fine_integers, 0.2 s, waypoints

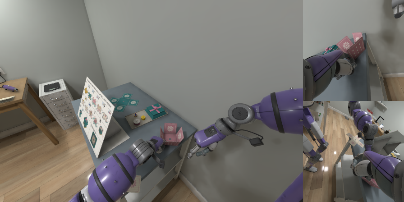R 317 -319 117, -3 -11 -99, 28 95 -11, 0, tips 33 78 95, 29 110 121, 6 40 64, -10 37 58. L 436 -168 3, 1 -11 -99, -71 70 -9, 0, tips 33 -78 94, 29 -109 122, 5 -41 64, -10 -38 58. Base. Camera 158 -28 575, 76 -27 -60, -34 -94 0
31714,-31876,11701,-4510,-30888,1703,0,3299,7773,9494,2907,10999,12122,570,4048,6360,-1008,3744,5838,43642,-16825,279,11882,-28705,1659,0,3295,-7815,9438,2863,-10938,12155,529,-4052,6377,-1027,-3793,5834,0,0,0

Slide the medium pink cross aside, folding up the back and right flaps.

31739,-31884,11664,-4550,-30860,1732,0,3298,7771,9488,2824,10927,12121,565,4011,6397,-1010,3771,5913,44939,-19997,175,11890,-28713,1473,13,3335,-7907,9433,2879,-10865,12188,526,-4014,6411,-1025,-3795,5826,-23,33,-1
